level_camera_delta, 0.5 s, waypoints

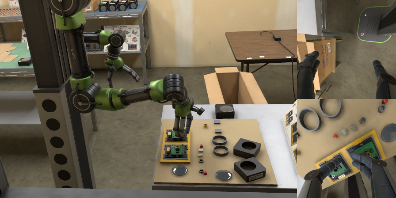R 94 753 1185, 1 100 -1, -52 -1 -85, 26, tips 0 -22 145, 12 21 147, -12 21 147. L -171 731 1646, 34 94 -4, -94 34 11, 126, tips 0 75 145, 12 -74 147, -12 -74 147. Base. Camera 1762, -3 45 89, 100 6 0

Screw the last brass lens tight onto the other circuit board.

R601522644502470501501t500500500i500500500m500500500 L501500500500500500500 B500500500
